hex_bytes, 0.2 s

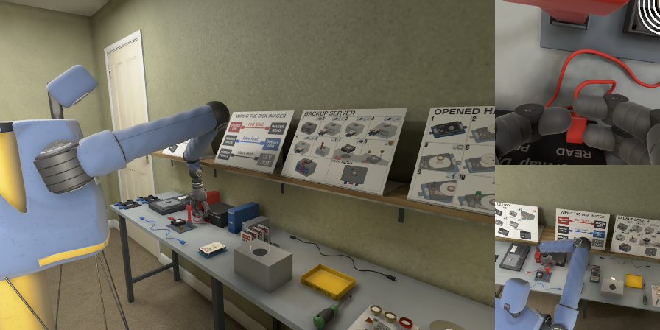R -278 585 1563, 5 100 5, -73 0 68, 5, tips 0 -17 158, 15 5 159, -15 16 159. Base. Camera 621, 0 18 98, 100 3 0

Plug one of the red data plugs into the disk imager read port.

81F8037FF800800800FFF800800800800800800800800800800800800
